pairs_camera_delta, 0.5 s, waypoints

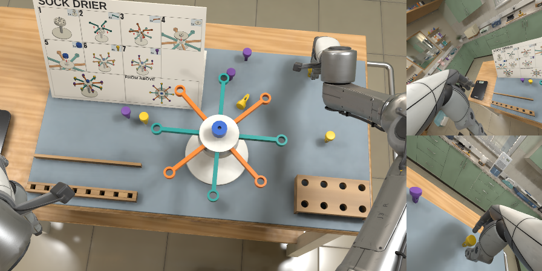R 306 -191 1249, 0 35 94, 15 -93 35, 24, tips 14 23 135, 16 79 136, 6 47 80, -11 43 71. L -285 91 693, -1 35 94, 64 72 -27, 104, tips 9 10 133, 25 -112 135, 6 -113 135, -11 -113 131. Base. Camera 1165, 1 -35 -94

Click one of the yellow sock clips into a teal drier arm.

R: position x=+0 y=+1 z=+4 rotation rx=+0.1 ry=+0.0 rz=+0.0 grip=-13 thumb thumb_x=+2 thumb_y=+9 thumb_z=+0 index index_x=+0 index_y=-10 index_z=+0 middle middle_x=+0 middle_y=+0 middle_z=+0 ring ring_x=+0 ring_y=+0 ring_z=+0 | L: position x=+0 y=+0 z=+0 rotation rx=+0.1 ry=+0.0 rz=+0.0 | base forward=+0 left=+0 turn_left=+0.0
